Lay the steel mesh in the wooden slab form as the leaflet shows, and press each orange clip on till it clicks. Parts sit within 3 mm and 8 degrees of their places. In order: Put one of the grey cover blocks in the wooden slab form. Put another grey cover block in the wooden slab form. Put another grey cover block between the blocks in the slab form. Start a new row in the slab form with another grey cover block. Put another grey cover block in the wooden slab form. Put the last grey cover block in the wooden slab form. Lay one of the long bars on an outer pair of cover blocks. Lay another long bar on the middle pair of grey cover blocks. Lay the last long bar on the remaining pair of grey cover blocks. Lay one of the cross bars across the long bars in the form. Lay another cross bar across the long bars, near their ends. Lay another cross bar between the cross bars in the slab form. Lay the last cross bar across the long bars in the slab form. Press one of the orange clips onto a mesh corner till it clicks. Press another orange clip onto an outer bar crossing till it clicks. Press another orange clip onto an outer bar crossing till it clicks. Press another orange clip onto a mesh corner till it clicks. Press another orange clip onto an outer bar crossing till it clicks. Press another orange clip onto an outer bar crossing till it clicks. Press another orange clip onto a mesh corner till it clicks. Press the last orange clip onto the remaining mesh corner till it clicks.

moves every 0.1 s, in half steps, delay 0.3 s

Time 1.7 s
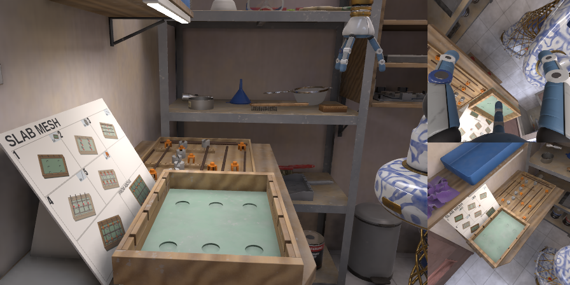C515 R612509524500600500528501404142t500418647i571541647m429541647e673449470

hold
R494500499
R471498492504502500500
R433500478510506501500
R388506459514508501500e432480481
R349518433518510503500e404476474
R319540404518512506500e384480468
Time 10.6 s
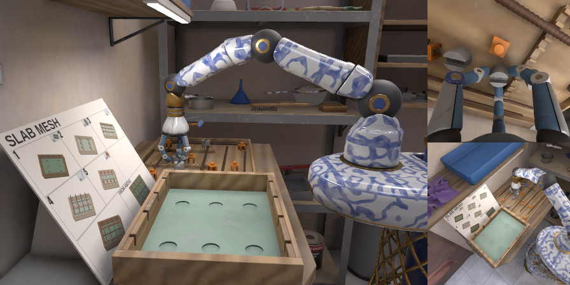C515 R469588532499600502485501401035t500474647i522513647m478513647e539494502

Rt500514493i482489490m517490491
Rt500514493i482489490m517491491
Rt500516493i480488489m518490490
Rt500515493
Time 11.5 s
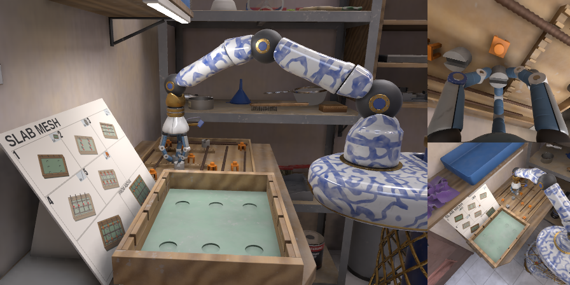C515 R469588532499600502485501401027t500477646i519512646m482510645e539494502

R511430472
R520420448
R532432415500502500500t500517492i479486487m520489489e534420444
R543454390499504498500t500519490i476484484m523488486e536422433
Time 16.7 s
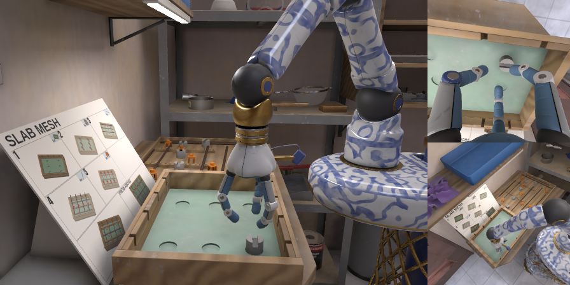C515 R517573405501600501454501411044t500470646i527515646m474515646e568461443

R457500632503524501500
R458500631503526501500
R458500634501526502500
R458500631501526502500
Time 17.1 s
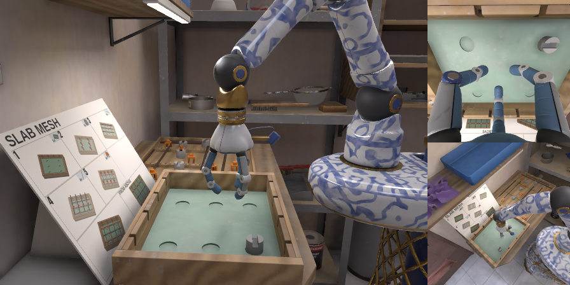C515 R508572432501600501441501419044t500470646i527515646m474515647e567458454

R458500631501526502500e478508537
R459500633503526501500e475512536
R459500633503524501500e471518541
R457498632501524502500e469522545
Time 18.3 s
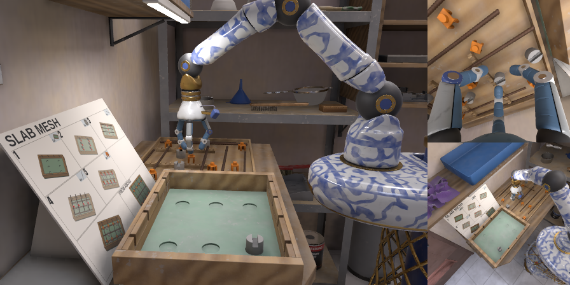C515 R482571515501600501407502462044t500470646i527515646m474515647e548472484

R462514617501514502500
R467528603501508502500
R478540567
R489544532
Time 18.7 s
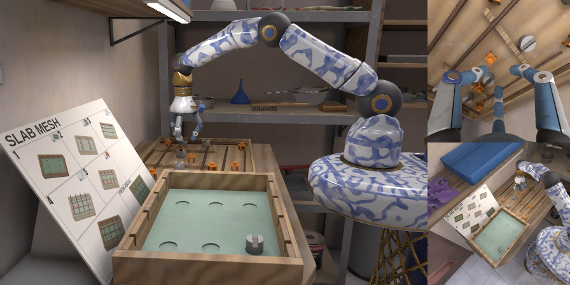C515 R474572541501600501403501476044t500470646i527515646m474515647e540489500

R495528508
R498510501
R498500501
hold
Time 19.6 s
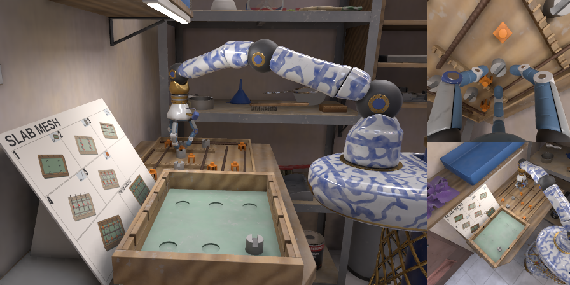C515 R471580551500600502403500477044t500470646i527515646m474515647e538501507

R500522500
hold
hold
hold
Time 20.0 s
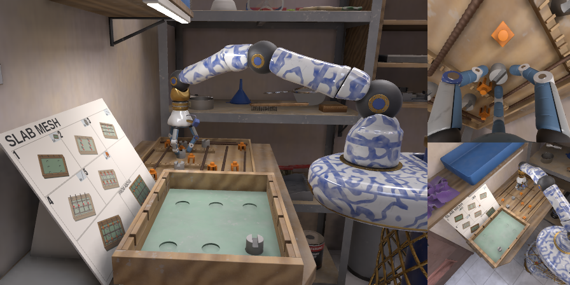C515 R471588551499600502403500478044t500470646i527515646m474515647e537503507

Rt500502500i498499500m502499500
Rt500504500i494496500m504498500
Ri492495500m504498500
Rt500504500i496498500m504498500
Rt500504500i496498500m504498500
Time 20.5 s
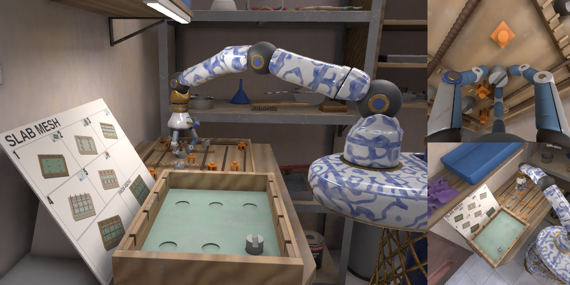C515 R471588550499600502403499478041t500472646i525514646m475514647e537503507

Rm504498500
Rt500499500i499500500m501500500
Rt500509496i487492494m513493494
Rt500520491i475486485m524486485
Rt500525487i470483479m530483479
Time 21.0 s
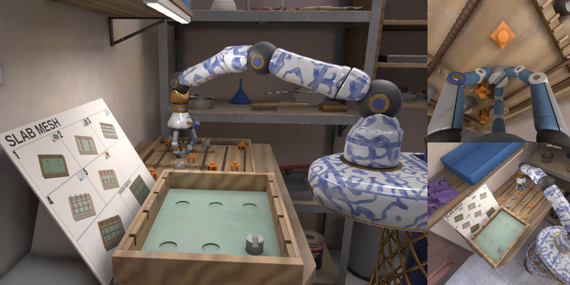C515 R471588550499600502403499478032t500475646i520512647m479512647e537503507

Rt500519491i476486485m523486486
Ri477487486m522487487
hold
hold
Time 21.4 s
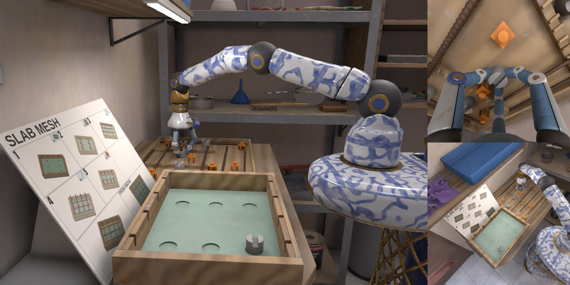C515 R471588550499600502403499478027t500477645i518511645m482511645e537503507

R501480497
R500458493
R503432475
R503418451
R504426418499502498500t500520490i476485484m524486485
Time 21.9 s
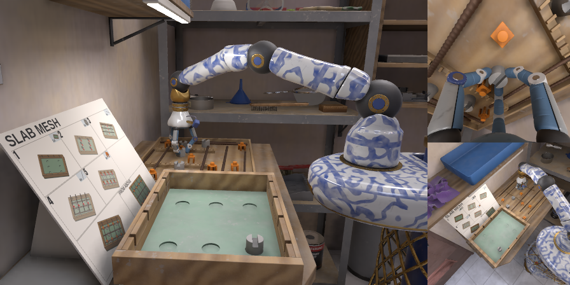C515 R471584550499600502403499478027t500477645i518511645m481511645e538501506

R504448392t500522488i473484481m527484482e511430425
R503474374501504497500t500525486i470482478m530483479e511438418
R505490366t500526485i468481476m531482477e513448422
R506498365499504498500t500526485m532481476e514458428
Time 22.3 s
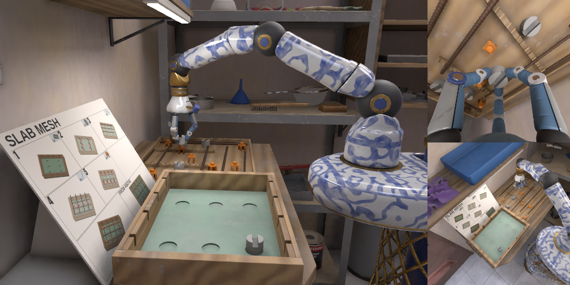C515 R472570535499600501402499479027t500477645i518511645m482511645e541486495

R507498367499504498500t500527485i467480475e514466431
R506498368499504498500m533481476e513472433
R506500368499504498500e514480435
R506500368497506499500t500524487i470481478m530482479e513484438
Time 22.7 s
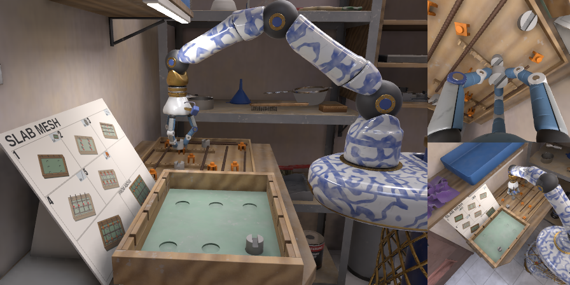C515 R473569507499600502402499482027t500478645i518511645m482511645e544476480

R506500368t500521489i473483482m526484483
R507498367499504498500t500520490i474484483m525485484
R506498368499504498500t500519491i476485485m523486486
R506498368499504498500t500520490i474484483m525485484
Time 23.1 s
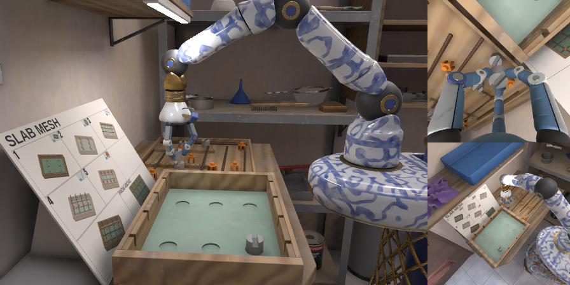C515 R474569479499600501401499485027t500478645i518511645m482511645e547472466

R507500367499504498500i475485484m524486485
R507500367499504498500t500522489i473483482m527484483
R505500366498504501500t500525487i470482478m530483479
R506500368498506501500t500527484i467480474m533481475
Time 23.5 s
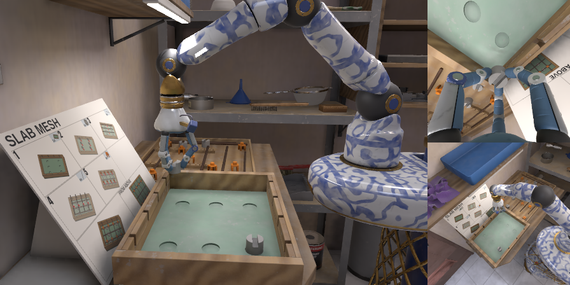C515 R475569452500600501401500488027t500478645i518511645m482511645e549472454

R507500369m532481476
R507508369499504498500t500527485i467480475
R506518372t500525487i470481478m530482479
R505540394498502501500t500519491i476485485m523486486
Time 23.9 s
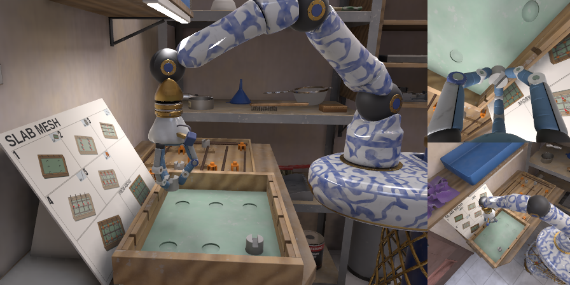C515 R476569424499600501400500492026t500478645i518511645m482511645e550477442

R504558418
R501560452t500522489i473483481m527484483
R499550479t500525487i470481478m530483480
R500528496t500527484i467480474m533481476
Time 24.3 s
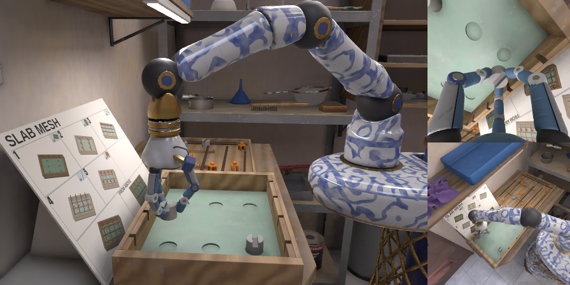C515 R477577401500600500400500493027t500478645i518511645m482511645e548487431

Rt500525486i470481477m530483479
Rt500519491i476485485m523486486
R499498503
hold
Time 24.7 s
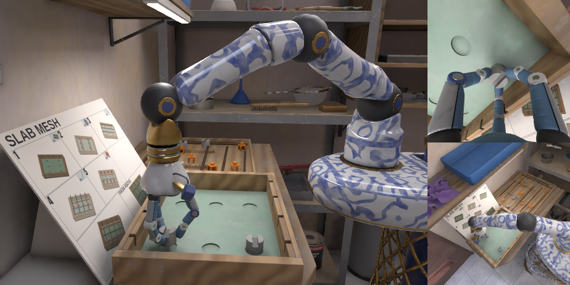C515 R477584398500600500400500493027t500478645i518511645m482511645e547491429

hold
R501508502502500499500
R501514502m523487487
R498518501
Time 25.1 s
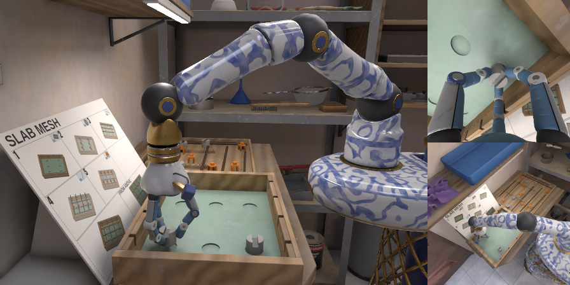C515 R477584398499600500400499493027t500477645i518510645m482511645e547491430

R500514500
R501508502t500519491i477486486m522487487
hold
R500502500t500521489i474484483m525485484
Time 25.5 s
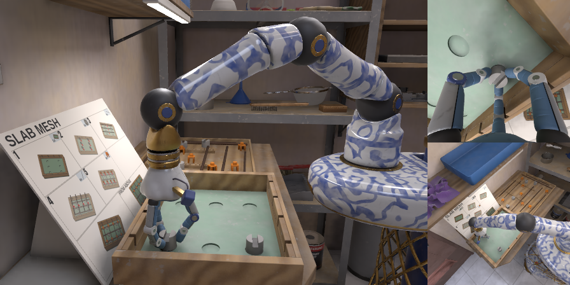C515 R477587399500600501400500493027t500477645i518511645m482511645e546493429

R500502500500502500500t500524487i471482479m528483481
Rt500526485i468481476m531482478
hold
Rt500520490i475485484m524486485
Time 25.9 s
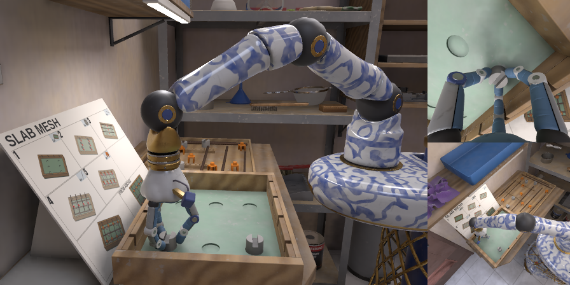C515 R477587399500600501400500493027t500477645i518511645m482511645e546493429

R500502500t500507497i491494496m509495496
R500504500t500499500i501500500m499500500
Rt500499500
Rt500498500i501501500m499501500
Rt500498500i501501500m499501500
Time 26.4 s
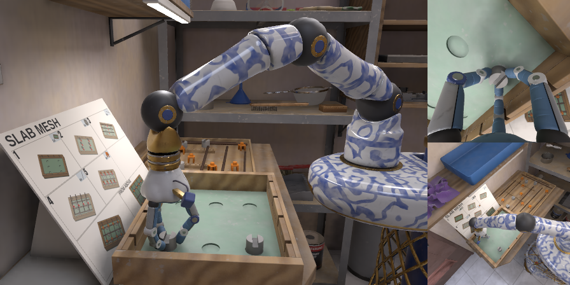C515 R477587399500600501400500494028t500477645i519511646m481511645e546493429

R500498500t500496500i503502500m497502500
R500486500m497502500
R500472500t500499500i503502500m497502500e509490495
R500458500t500499500i503502500m497501500
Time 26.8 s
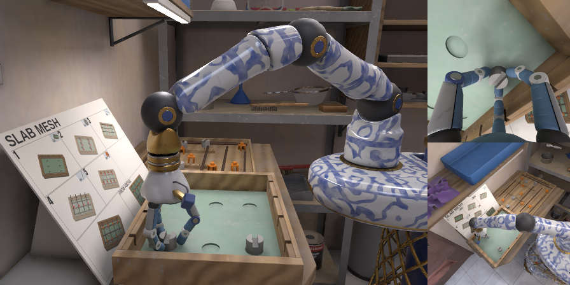C515 R477587399500600501400500494033t500474645i521512646m479512646e546493429

R500448500t500499501i503501501m497501501
R499450503t500498501
R499460503
R500478500i501501500
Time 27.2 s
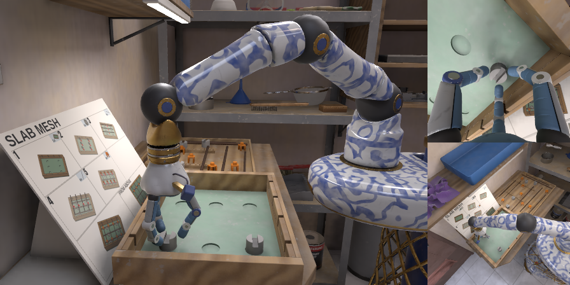C515 R477581398500600500400500494040t500472645i524514646m476514646e548490429

R500492500
hold
hold
Rt500499500
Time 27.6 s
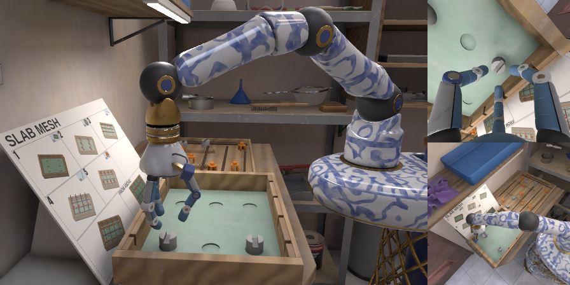C515 R477574399500600500400500494043t500470646i526515647m474515647e548488430

B500499500
B500491500
B500478500
B501463500
B501453500
B500448500
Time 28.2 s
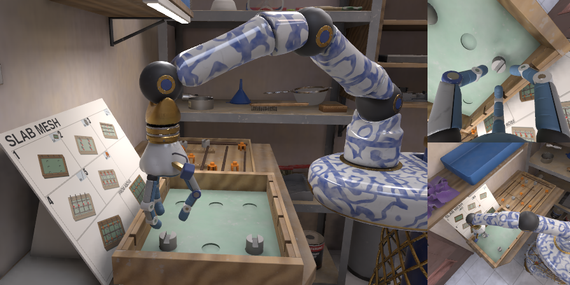C515 R477575401500600501400500494044t500469646i526515647m474515647e549488434

B500448500
B500452500
B500463500
B500478500
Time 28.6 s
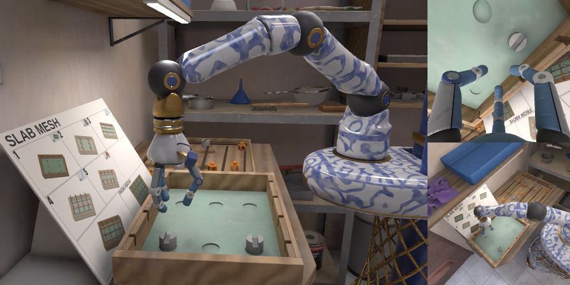C515 R478574423500600501400500494044t500469646i526516647m474515647e550488454

hold
hold
hold
hold
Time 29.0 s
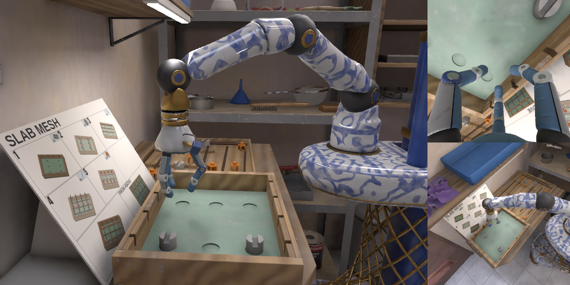C515 R479574434500600500400500494044t500469646i526516647m474515647e550488464

hold
hold
hold
hold
